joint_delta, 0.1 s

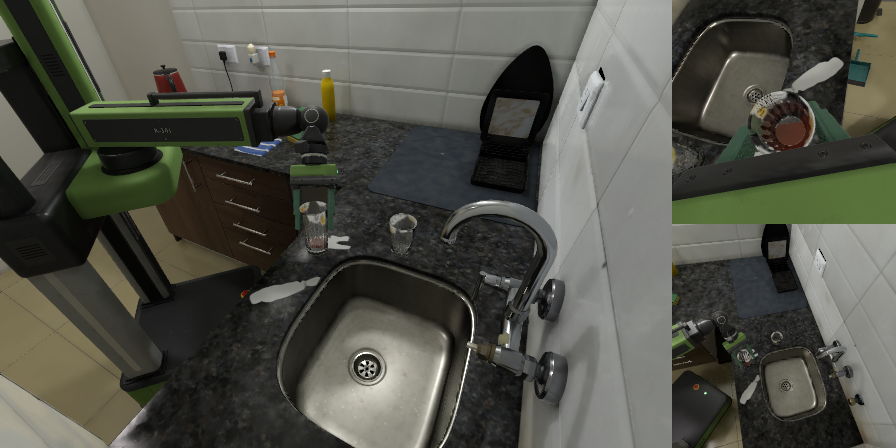R joints 23 20 -42 -88 88, 489 -370 924, -23 -63 -74, -94 35 0, 67. Torso joints 615. Camera 392 -957 1408, 19 75 -63, 96 -29 -5

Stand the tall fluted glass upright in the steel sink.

R495500488496504490
